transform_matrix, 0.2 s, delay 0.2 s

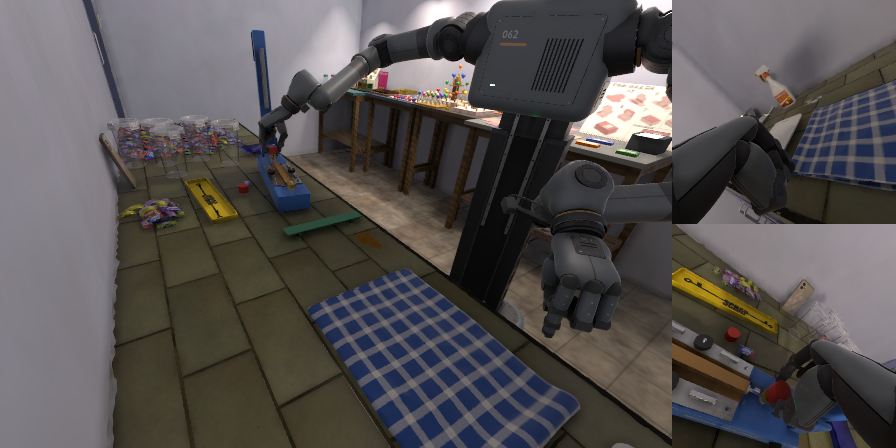R 450 -608 99, -4 -10 -99, 80 -60 2, 11, tips 14 27 123, 25 64 124, 6 45 64, -14 43 56. L 599 253 72, 30 15 -94, -85 -40 -34, 0, tips 24 -44 81, 24 -47 124, 6 -44 75, -13 -41 67. Base. Camera 1031 228 395, -64 -59 -50, -69 72 4
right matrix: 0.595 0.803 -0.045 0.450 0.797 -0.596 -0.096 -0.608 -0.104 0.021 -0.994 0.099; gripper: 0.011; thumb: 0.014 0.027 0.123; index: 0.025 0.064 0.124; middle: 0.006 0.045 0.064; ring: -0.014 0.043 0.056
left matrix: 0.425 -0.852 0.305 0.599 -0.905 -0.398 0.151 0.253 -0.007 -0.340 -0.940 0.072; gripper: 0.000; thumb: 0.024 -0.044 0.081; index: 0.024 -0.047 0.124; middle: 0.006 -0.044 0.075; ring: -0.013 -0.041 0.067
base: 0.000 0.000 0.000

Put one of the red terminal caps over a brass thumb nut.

right matrix: 0.595 0.802 -0.042 0.451 0.796 -0.596 -0.104 -0.607 -0.108 0.028 -0.994 0.095; gripper: 0.000; thumb: 0.026 0.065 0.107; index: 0.022 0.029 0.105; ring: -0.013 0.043 0.057
left matrix: 0.425 -0.852 0.305 0.599 -0.905 -0.398 0.151 0.253 -0.007 -0.340 -0.940 0.071; index: 0.023 -0.047 0.124
base: 0.000 0.000 -0.001
